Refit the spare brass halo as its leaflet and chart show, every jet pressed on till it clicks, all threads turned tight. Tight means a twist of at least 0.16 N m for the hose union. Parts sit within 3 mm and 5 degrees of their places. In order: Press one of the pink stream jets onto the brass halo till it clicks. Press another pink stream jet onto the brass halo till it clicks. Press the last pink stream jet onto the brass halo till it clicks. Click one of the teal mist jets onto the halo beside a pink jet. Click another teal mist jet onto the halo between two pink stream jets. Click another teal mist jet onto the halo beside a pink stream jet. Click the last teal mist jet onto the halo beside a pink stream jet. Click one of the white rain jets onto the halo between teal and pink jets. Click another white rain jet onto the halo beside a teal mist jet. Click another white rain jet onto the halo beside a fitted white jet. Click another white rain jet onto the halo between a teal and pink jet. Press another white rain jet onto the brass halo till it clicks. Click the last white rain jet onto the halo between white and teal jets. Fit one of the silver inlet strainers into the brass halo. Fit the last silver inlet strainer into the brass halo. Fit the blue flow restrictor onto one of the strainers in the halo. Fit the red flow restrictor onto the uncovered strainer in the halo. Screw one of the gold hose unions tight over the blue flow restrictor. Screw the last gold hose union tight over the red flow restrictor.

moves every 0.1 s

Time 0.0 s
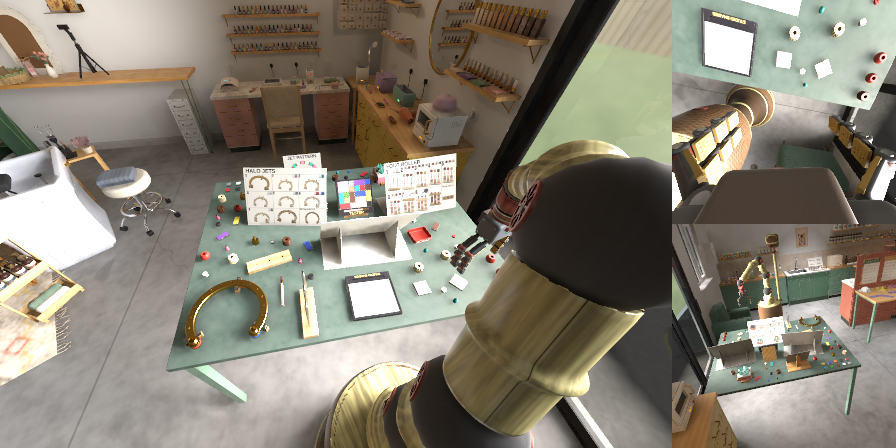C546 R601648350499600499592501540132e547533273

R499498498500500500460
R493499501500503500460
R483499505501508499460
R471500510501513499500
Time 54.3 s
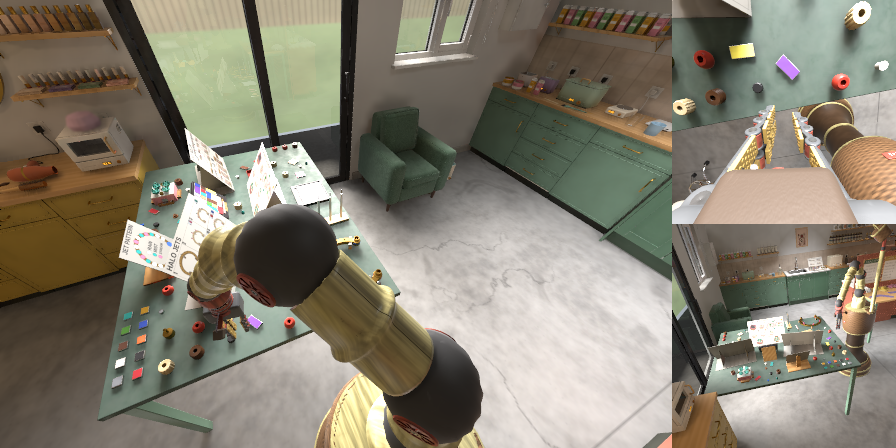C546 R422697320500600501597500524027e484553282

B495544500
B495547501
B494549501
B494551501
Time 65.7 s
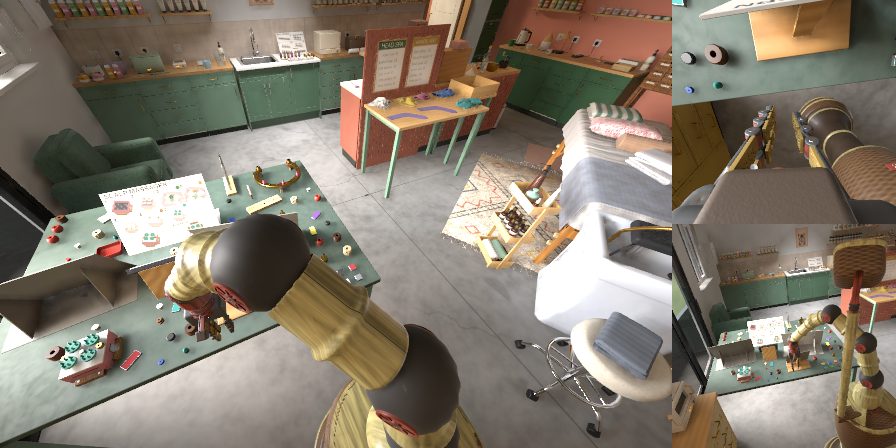C546 R407698319501600500593499537027e477558285

R449501495500487501500
R450500495500487501500
R449501495500487501500
R449502495500487501500
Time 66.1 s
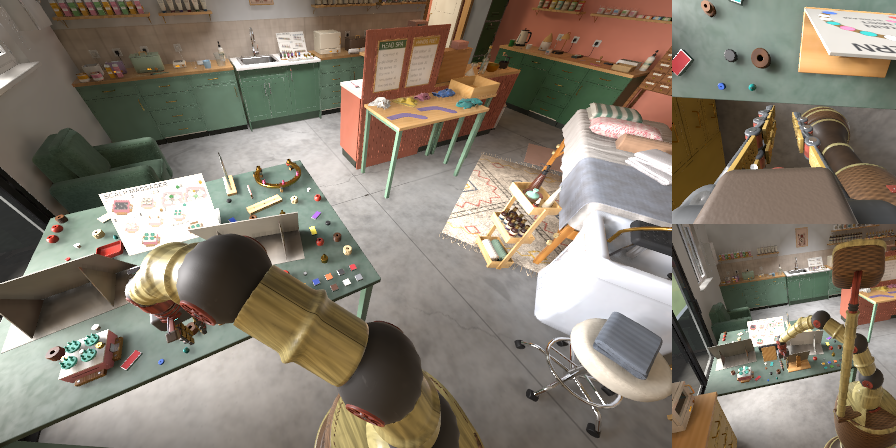C546 R385700317501600500585499553027e464568285

R450504495500487501500
R459516496500490501500
R471528497500493501500
R487534498500496501500
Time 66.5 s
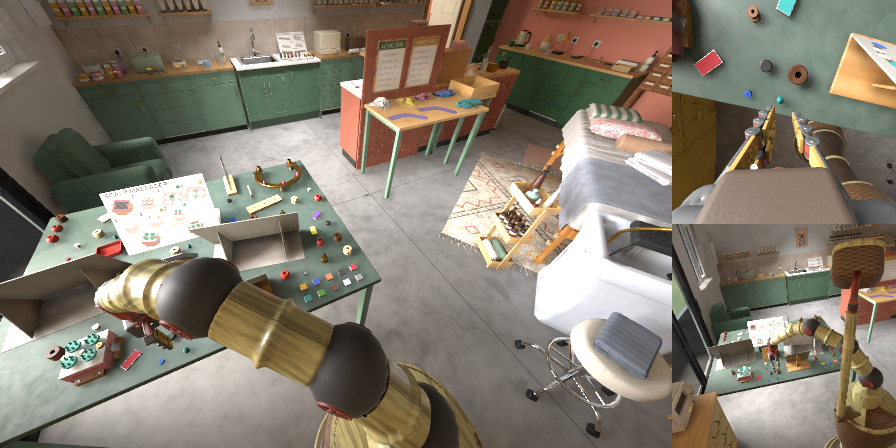C546 R369705316501600500576499565027e452581286

R496530499
R503523500
R503515500
R502508500
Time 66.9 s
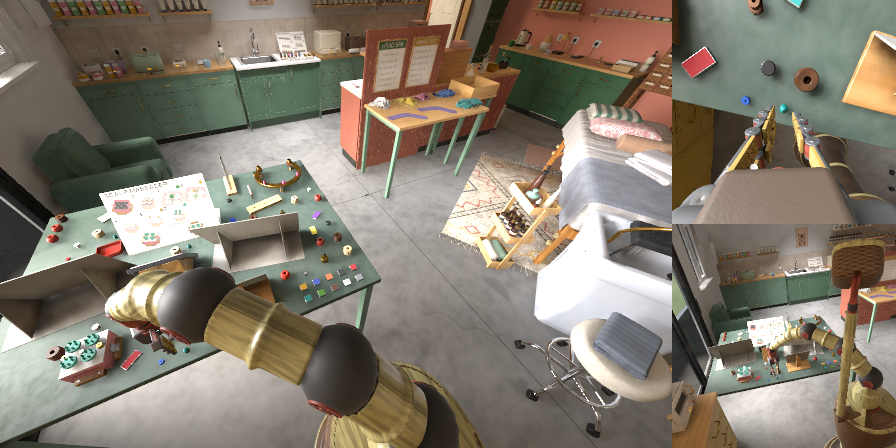C546 R367717316501600500575499566027e449588287

R501505499
hold
hold
hold
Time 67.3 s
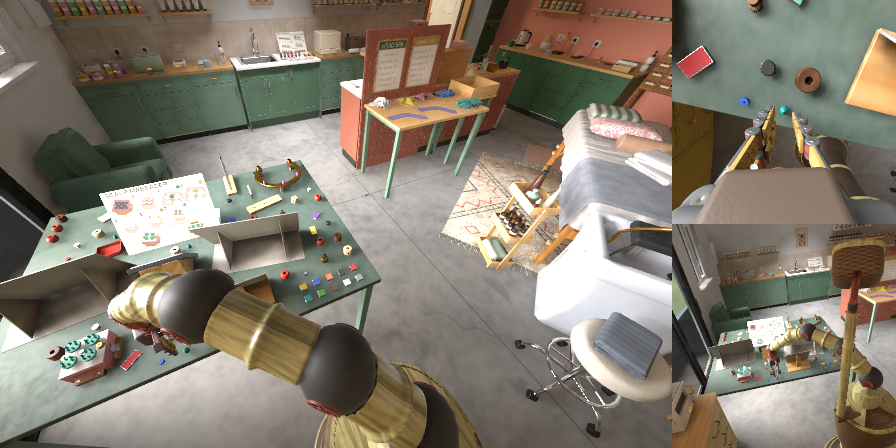C546 R367720316500600500575500566027e449589287

R503509499
R503520498
R503526498
R500521499
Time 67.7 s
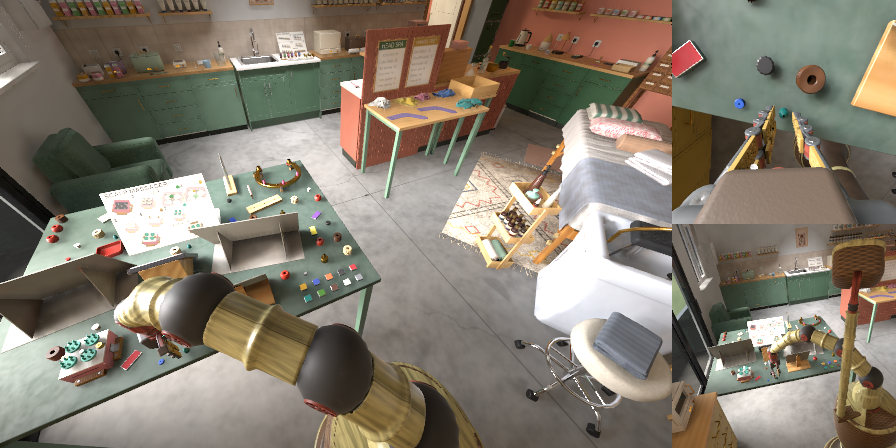C546 R367727316500600500575500566027e447593288

R502515499
R502507499
R502501499
hold
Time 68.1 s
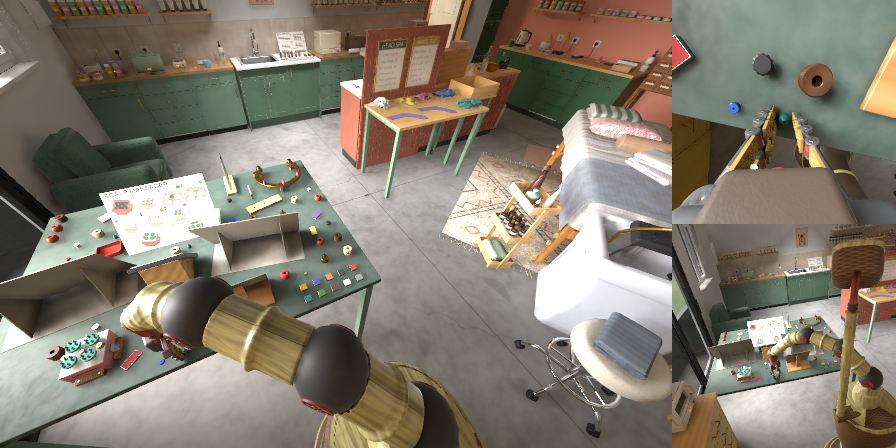C546 R367732315500600500575500566027e446596288

hold
hold
R501498500500500501473
hold
R502498499500500500500
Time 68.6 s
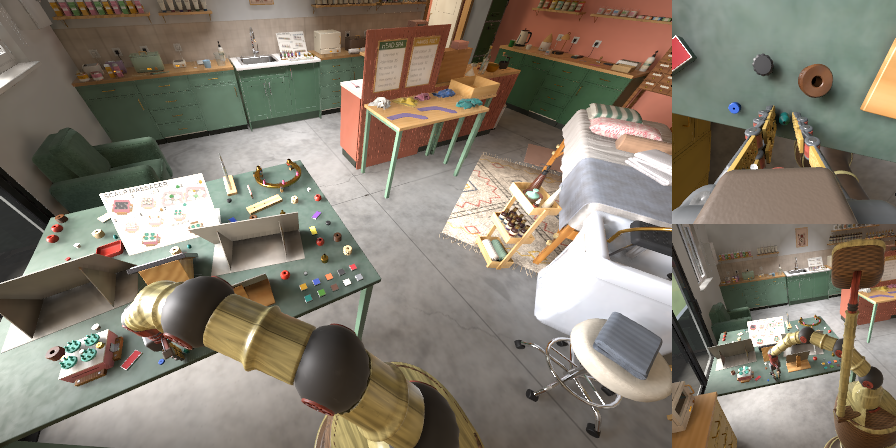C546 R367732316499600500575500566027e446596288

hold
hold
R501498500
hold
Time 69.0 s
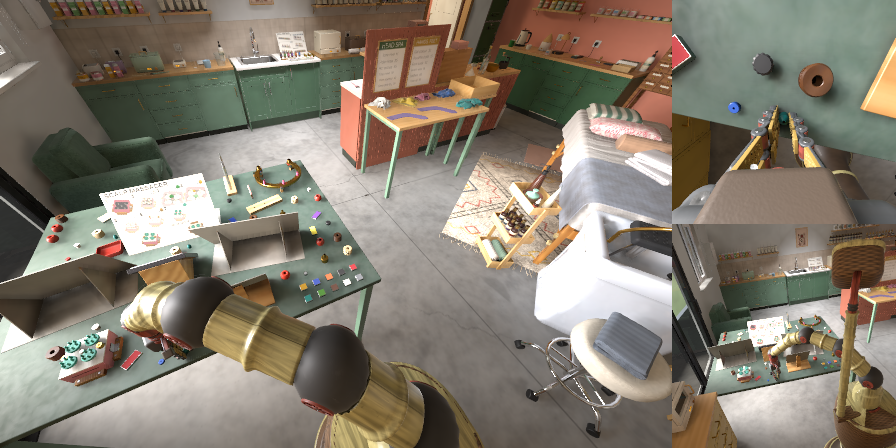C546 R367732315500600500575500566015e446596288

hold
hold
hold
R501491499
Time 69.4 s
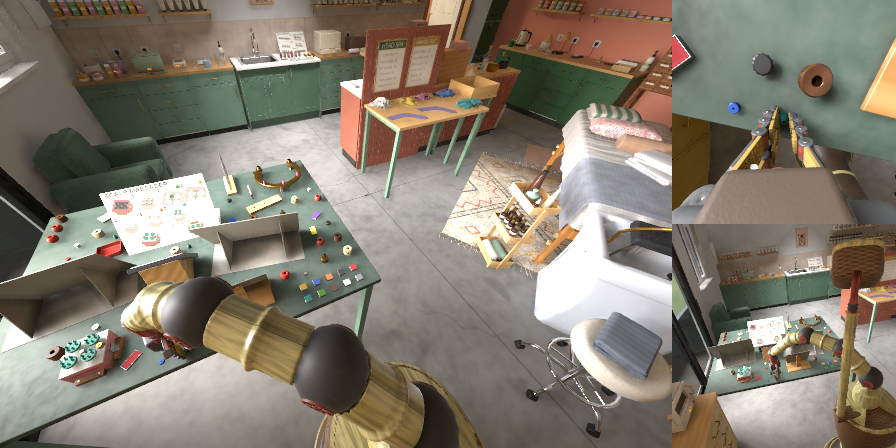C546 R367732315500600500575500566015e446596288

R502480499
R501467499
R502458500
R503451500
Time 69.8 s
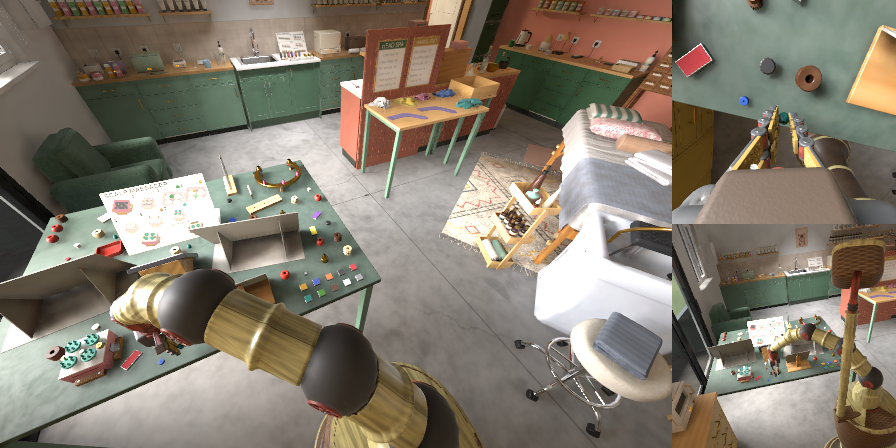C546 R367718315499600500575500566016e449588287

R507447500500501500500
R519452501500503499500
R536464502500506499500
R550479503500509499500
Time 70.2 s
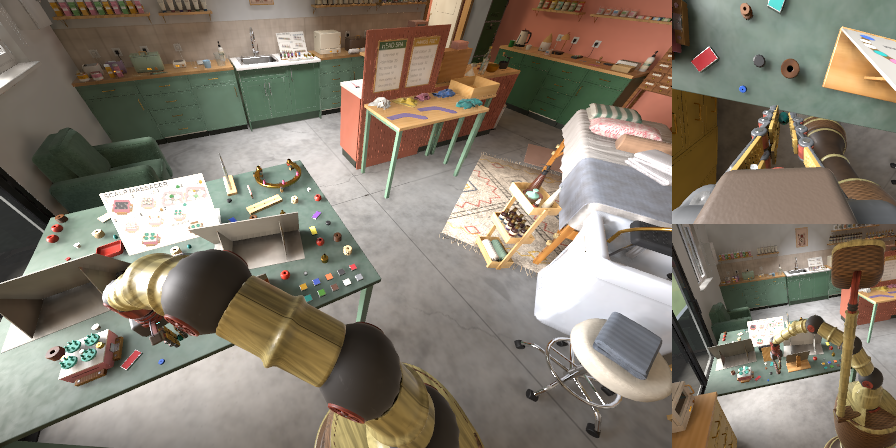C546 R375702316500600501578500563015e459574285

R555488504500510500500
R557494505499510499500
R557496505499510499500
R556496504500510499500
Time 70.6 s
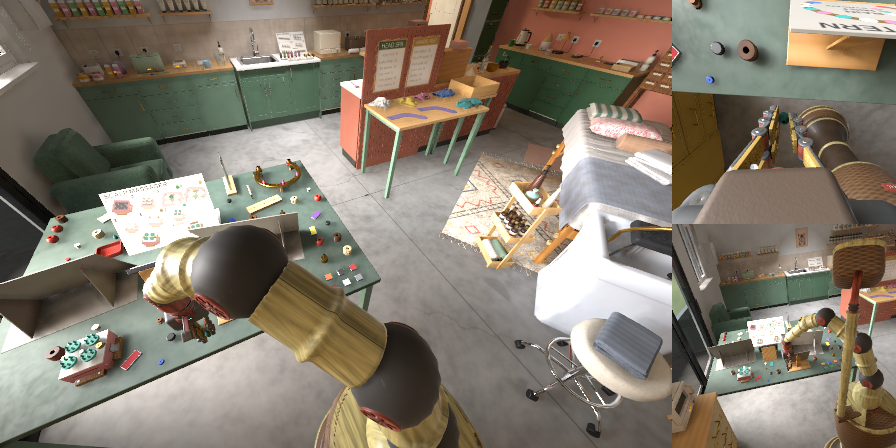C546 R400699318499600500587501550014e472562285

R556495504500510499500
R552495503500509499500
R544495503500508499500
R532496502500506499500
